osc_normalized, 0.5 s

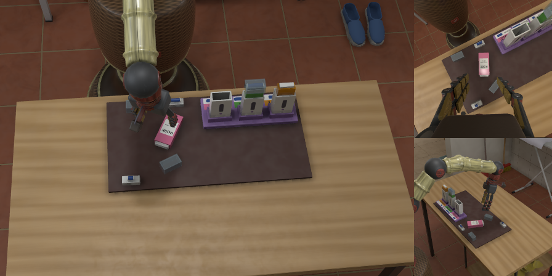R 652 -53 1007, -23 14 -96, 52 85 0, 73. Camera 1551 -171 2442, -49 14 -86, 21 98 4

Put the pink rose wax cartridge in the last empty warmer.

[-0.005, -0.014, -0.517, 0.060, 0.108, -0.029, -0.11]
